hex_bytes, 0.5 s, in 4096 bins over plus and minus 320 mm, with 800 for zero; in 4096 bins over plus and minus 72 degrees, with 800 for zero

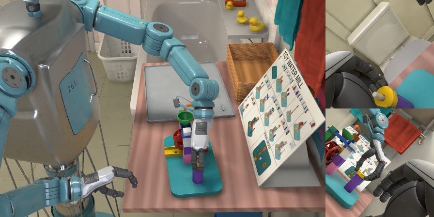R -138 831 756, 64 74 19, 71 -67 21, 36, tips 15 21 125, 21 72 125, 5 73 126. L 76 827 852, 0 100 0, 9 0 100, 35, tips 16 -21 125, 22 -71 125, 4 -72 125. Base. Camera 930, -2 59 81, 100 4 0

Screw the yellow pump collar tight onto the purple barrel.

8008008008008008009F78008008008008008008008008008027F68047FC7FE4078807FA81F8008007E98008007EF800800800800
